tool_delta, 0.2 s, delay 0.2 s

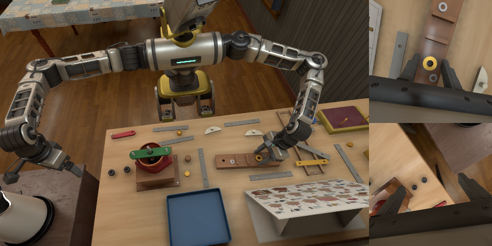R -426 605 248, 0 100 0, -97 0 25, 107. L 284 783 362, -42 91 -5, -12 0 99, 44. Base. Camera 827, -4 82 57, 100 4 0

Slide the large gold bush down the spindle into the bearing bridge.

R500500500 L500500500500500500460 B500500500
